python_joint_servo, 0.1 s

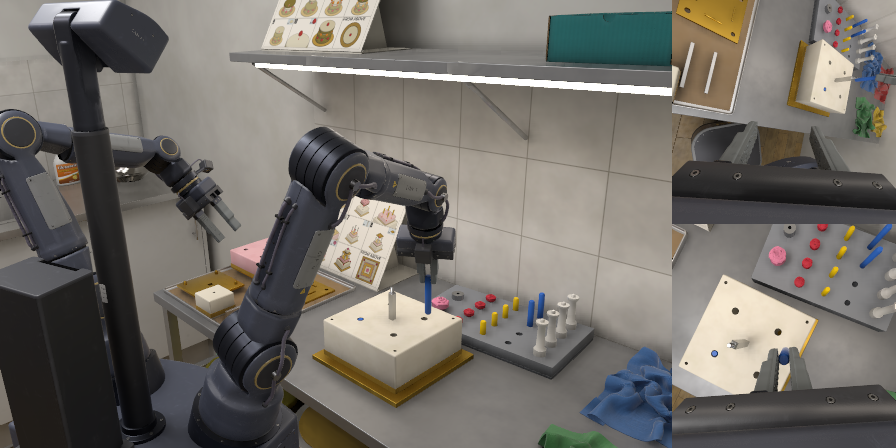R joints 23 7 9 100 -14 50 -23, 468 -348 222, 34 7 -94, 21 -98 0, 12. L joints -16 -3 -6 113 16 56 -5, 383 111 285, 21 -57 -79, -15 -82 55, 64. Torso joints 531. Base. Camera -628 -757 749, 82 47 -33, 49 -87 -3
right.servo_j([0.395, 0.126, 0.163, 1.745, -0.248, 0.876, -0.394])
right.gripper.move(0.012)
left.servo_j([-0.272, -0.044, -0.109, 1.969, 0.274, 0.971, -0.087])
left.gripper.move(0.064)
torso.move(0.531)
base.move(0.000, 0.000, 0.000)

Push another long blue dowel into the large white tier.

right.servo_j([0.368, 0.020, 0.181, 1.906, -0.243, 0.848, -0.369])
right.gripper.move(0.000)
left.servo_j([-0.272, -0.043, -0.109, 1.969, 0.274, 0.970, -0.088])
